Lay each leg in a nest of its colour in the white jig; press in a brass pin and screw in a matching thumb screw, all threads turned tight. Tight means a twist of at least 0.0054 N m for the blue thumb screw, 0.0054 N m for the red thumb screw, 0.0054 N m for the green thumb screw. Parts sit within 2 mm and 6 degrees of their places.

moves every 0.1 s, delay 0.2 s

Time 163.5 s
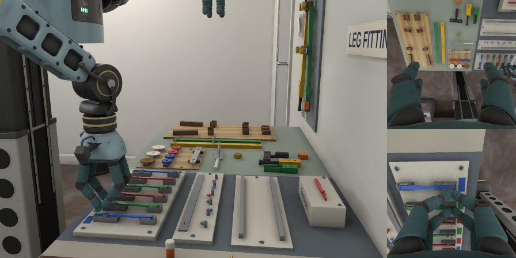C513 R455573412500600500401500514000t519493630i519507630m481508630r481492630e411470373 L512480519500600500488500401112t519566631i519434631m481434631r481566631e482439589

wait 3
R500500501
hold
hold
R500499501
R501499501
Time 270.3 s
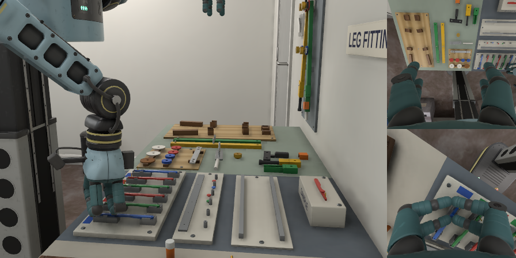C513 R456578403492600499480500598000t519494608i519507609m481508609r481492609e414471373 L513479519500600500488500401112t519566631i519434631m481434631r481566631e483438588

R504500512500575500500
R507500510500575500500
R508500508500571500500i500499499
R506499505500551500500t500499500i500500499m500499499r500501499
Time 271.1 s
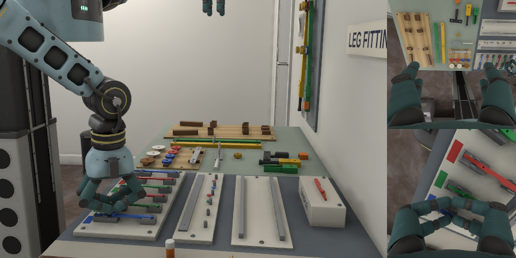C513 R459578408497600508594500534001t519491608i519508608m481509609r481492609e413472373 L513479519500600500488500401112t519566631i519434631m481434631r481566631e483438588

R499499501500496500500
R496498499500476500500
R493497497500452500500e502496499
R491497494500435500500
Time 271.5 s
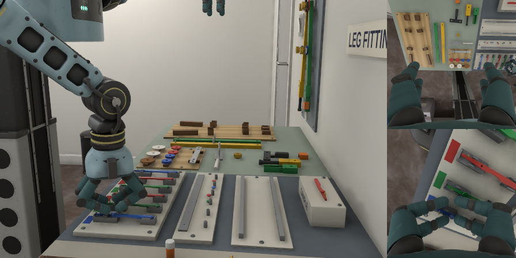C513 R459578408497600508593500536007t519488609i519512609m481512609r481488609e413472373 L512479519500600500488500401112t519566631i519434631m481434631r481566631e483438588

R491497491500428500500
R493498490500426500500
R496499489500425500500
R499500489500425500500
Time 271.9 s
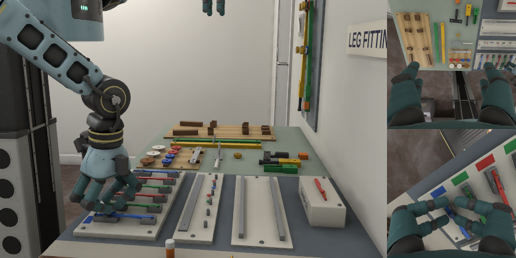C513 R456578405492600503536500593007t519488609i519512609m481512609r481488609e413471373 L513479519500600500488500401112t519566631i519434631m481434631r481566631e483438588

R501501489500425500500
R504501490500425500500
R505502491499429500500t500504501i500495500m500495500r500505500
R504501494499450500500
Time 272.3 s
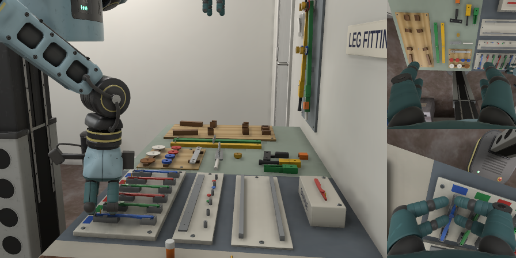C513 R457578401492600497450499587007t519488609i519512609m481512609r481488609e414471373 L513479519500600500488500401112t519566631i519434631m481434631r481566631e483438589

R502500497499473500500t500505500i500495500m500495500r500505500
Rt500505500i500495500m500495500r500505500
Rt500501499i500498499m500498499r500502499
R499500501t500501499i500498498m500498498r500502498
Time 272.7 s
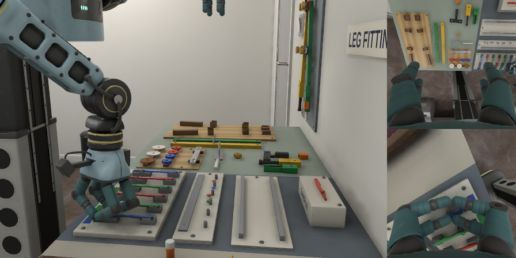C513 R458578399495600493418500558000t519493609i519507609m481508609r481492609e414471373 L513479519500600500488500401112t519566631i519434631m481434631r481566631e483438589

R499501502500504500500t500500498
R496500504500525500500
R494500507500548500500
R493500510500565500500
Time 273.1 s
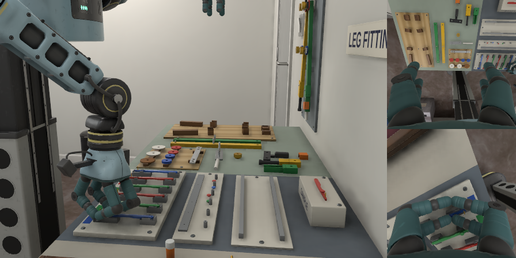C513 R458578399494600493419500559000t519493609i519506609m481508609r481492609e414471373 L513479519500600500488500401112t519566631i519434631m481434631r481566631e483438588

R495500512500572500500
R497500513500574500500
R499500513500575500500
R502500512500575500500e504500500
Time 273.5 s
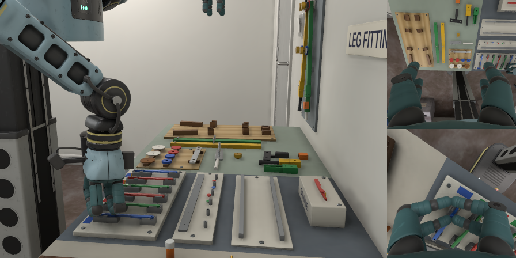C513 R456578403491600498480500598000t519493608i519506609m481508609r481492609e414472373 L512479519500600500488500401112t519566631i519434631m481434631r481566631e483438588

R504499511500575500500
R507499510500575500500
R508499508501571500500i500499499
R506500505501551500500t500499500i500501499m500499499r500500499
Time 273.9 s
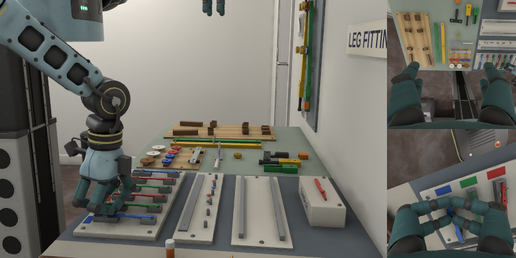C513 R457578407493600505562500578000t519493608i519506609m481508609r481492609e414472373 L513479519500600500488500401112t519566631i519434631m481434631r481566631e483438588

Rt500497500i500504500m500502500r500498500
Rt500495500i500505500m500504500r500496500
Rt500496501i500505501
R499499501i500503501
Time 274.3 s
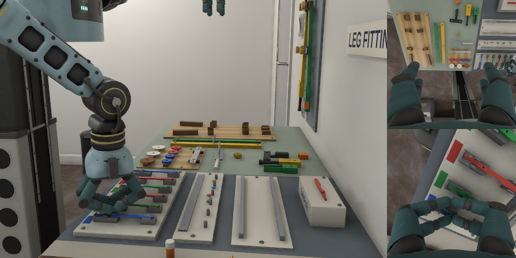C513 R459579408497600509594500533002t519490608i519509608m481509609r481491609e414472373 L513479519500600500488500401112t519566631i519434631m481434631r481566631e483438588

R499499501500496500500
R496498499500476500500
R493497497500452500500
R491497494500435499500
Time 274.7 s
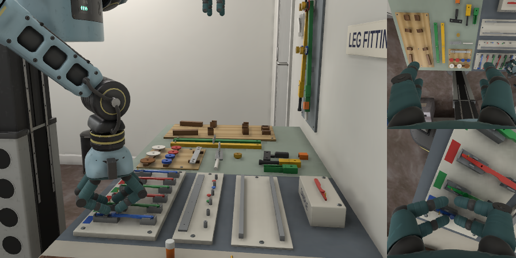C513 R459579408497600509593500536007t519488609i519512609m481512609r481489609e414472373 L513479519500600500488500401112t519566631i519434631m481434631r481566631e483438588

R492497492500428500500
R493498490500426500500
R496499489499425500500
R499500489499425500500
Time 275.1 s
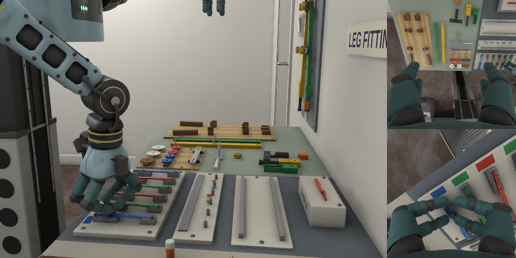C513 R457578406492600505546499589008t519488609i519512609m481512609r481488609e413471373 L512479519500600500488500401112t519566631i519434631m481434631r481566631e483438588

R501501489500425500500
R504501490500425500500
R505502491500429500500
R504501494500450499500
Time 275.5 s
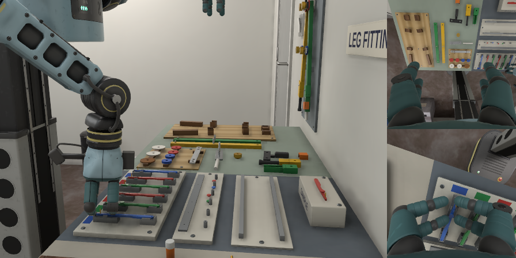C513 R456578402492600497460499592008t519488609i519512609m481512609r481488609e413471373 L513479519500600500488500401112t519566631i519434631m481434631r481566631e483438588

R502500497499473499500
hold
hold
R499500501500500500500
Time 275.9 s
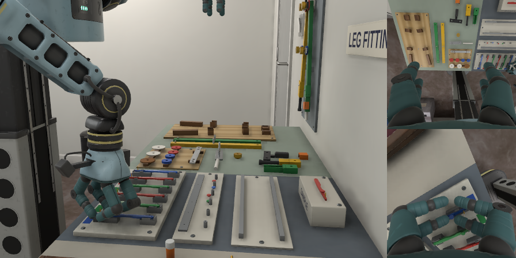C513 R458578399495600493418500558008t519488609i519512609m481512609r481488609e413472373 L513479519500600500488500401112t519566631i519434631m481434631r481566631e483438588

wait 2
R499499501t500505500i500495500m500495500r500505500
hold
Rt500505500i500495500
R499499502500504500500t500505500i500495500m500495500r500505500
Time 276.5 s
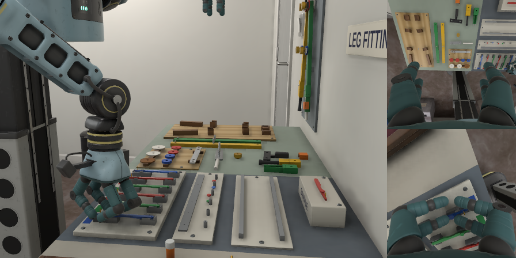C513 R458579399495600493418500557001t519491609i519509609m481509609r481491609e413472373 L513479519500600500488500401112t519566631i519434631m481434631r481566631e483438588

R497499504500524500500t500501499i500498499m500498499r500502499
R494500507500548501500i500498498m500498498r500502498
R494500510500565501500t500500498
R495500512500572500500i500499498
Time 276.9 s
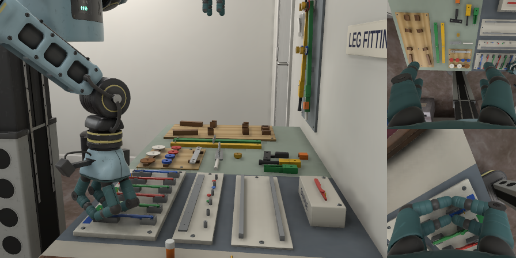C513 R457578400494600494427500568000t519494610i519507610m481508610r481492610e413472373 L512479519500600500488500401112t519566631i519434631m481434631r481566631e483438588

R497500513500574500500
R499499513500575500500
R502499512500575501500
R505499512500575501500
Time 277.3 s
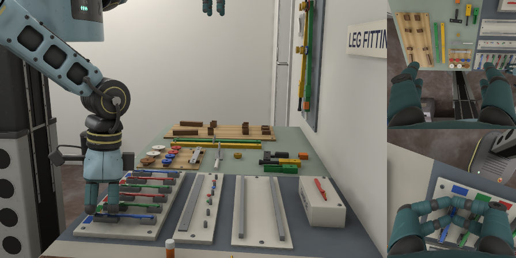C513 R456579404491600500502500600000t519493608i519507608m481508609r481492609e413472373 L512479519500600500488500401112t519566631i519434631m481434631r481566631e483438588

R507500510500575500500
R508500508500571500500
R506500505500550500500t500499500i500501500m500499499r500501499
R503499503500527500500t500497501i500503501m500502500r500498500
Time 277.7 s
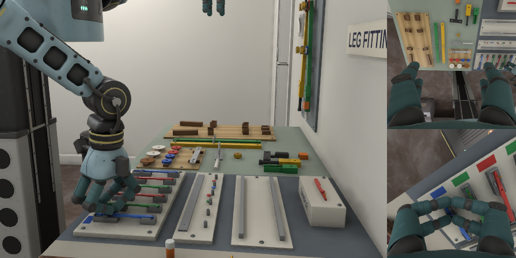C513 R458579408494600507578500563000t519493608i519507608m481508609r481492609e413473373 L513479519500600500488500401112t519566631i519434631m481434631r481566631e483438588

Rt500495501i500505501m500504500r500496500
hold
hold
R498499501500496500500
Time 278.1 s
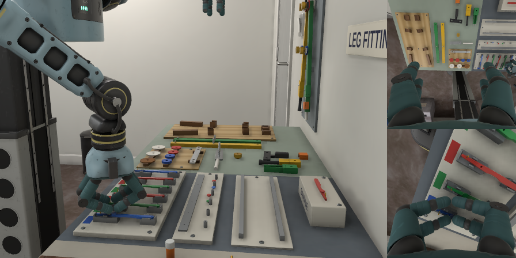C513 R459578408497600508594501533004t519490609i519510609m481510609r481490609e413473373 L513479519500600500488500401112t519566631i519434631m481434631r481566631e483438588

R496498499500475500500
R493497496500452500500
R491497493500435500500
R492498492500428500500
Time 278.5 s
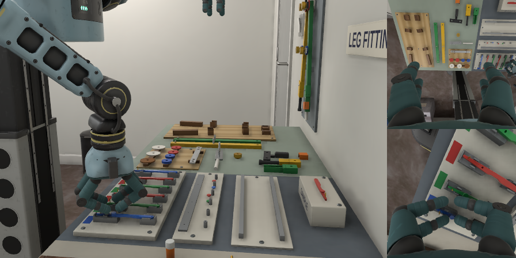C513 R459578408495600508588500547007t519488609i519512609m481512609r481488609e413472373 L513479519500600500488500401112t519566631i519434631m481434631r481566631e483438588

R494499490500426500500
R496499489500425500500
R498500489500425500500
R501500489500425500500
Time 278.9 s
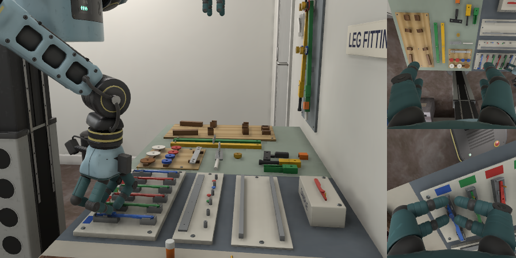C513 R456578405491600502525500597008t519488609i519512609m481512609r481488609e413472373 L512479519500600500488500401112t519566631i519434631m481434631r481566631e483438588

R504501490500425500500e505500500
R506502491500429500500t500505500i500495500m500495500r500505500e504500500
R504501494500450500500e504499500
R501500497500473500500t500505500i500495500m500495500r500505500
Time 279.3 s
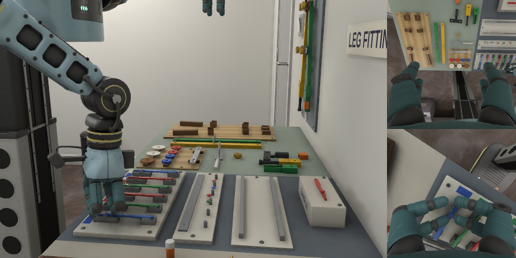C513 R458578400493600495433499575006t519489609i519511609m481511609r481489609e413472373 L512479519500600500488500401112t519566631i519434631m481434631r481566631e483438588

Rt500505500i500495500m500495500r500505500
Rt500501499i500498499m500498499r500502499
R499500501t500501498i500498498m500498498r500502498
R499501502500504500500
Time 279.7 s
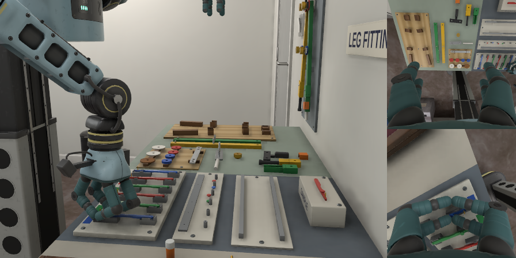C513 R458578399495600493418499557000t519494610i519507610m481508610r481492610e413471373 L513479519500600500488500401112t519566631i519434631m481434631r481566631e483438588

R497500504500525500500
R494500507499548500500
R493500510499565500500
R494500512500572500500
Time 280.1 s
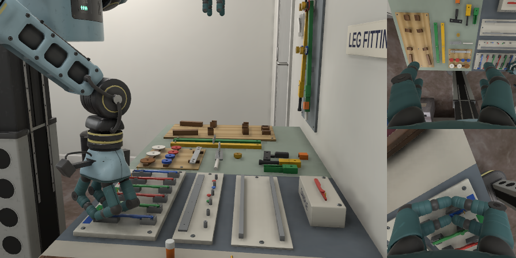C513 R458578400494600494427499568000t519493609i519507609m481508609r481492609e413472373 L512479519500600500488500401112t519566631i519434631m481434631r481566631e483438588

R497500513500574500500
R499499513500575500500
R502499512500575501500
R504500512500575501500
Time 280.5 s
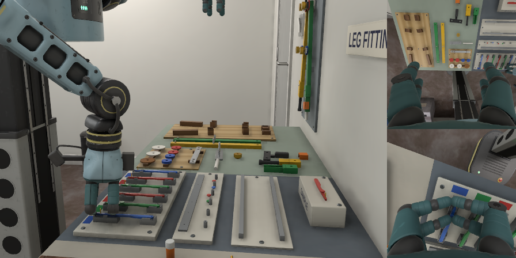C513 R456578404491600500502500600000t519493609i519507609m481508609r481492609e413472373 L512479519500600500488500401112t519566631i519434631m481434631r481566631e483438588

R507500510500575500500
R508500509500571500500
R506500506501550500500t500499500i500500499m500499499r500501499
R503499503501527500500t500497500i500503500m500502500r500498500
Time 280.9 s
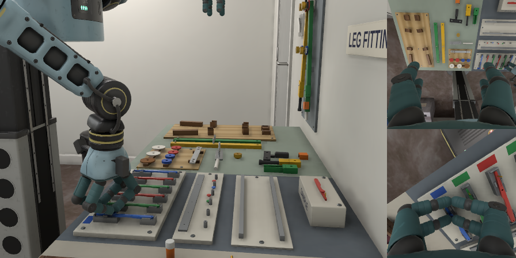C513 R458579408495600507584501554000t519493609i519507609m481508609r481492609e413473373 L512479519500600500488500401112t519566631i519434631m481434631r481566631e483438588

Rt500495500i500505500m500504500r500496500
Rr500496500
hold
R498500500500496500500
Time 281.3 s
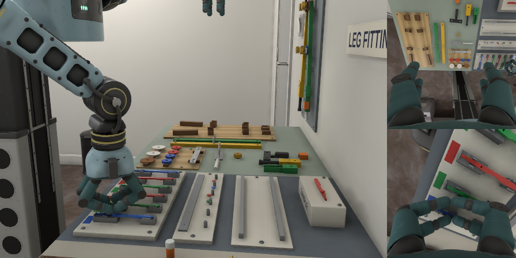C513 R459578408497600509594500533005t519489609i519510609m481511609r481490609e413473373 L513479519500600500488500401112t519566631i519434631m481434631r481566631e483438588

R495499499500476500500
R492497496500452499500
R491497494500435499500
R492497492500428499500
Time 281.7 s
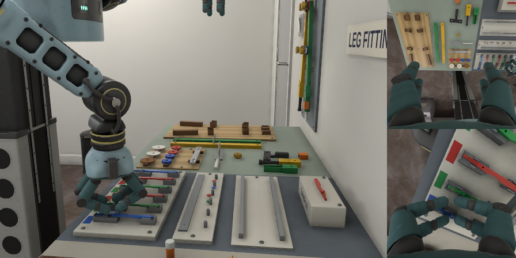C513 R458578408495600508584500554007t519488609i519512609m481512609r481488609e413472373 L513479519500600500488500401112t519566631i519434631m481434631r481566631e483438588

R494498490499426500500
R496499489499425500500
R499500489500425500500
R501501489500425500500
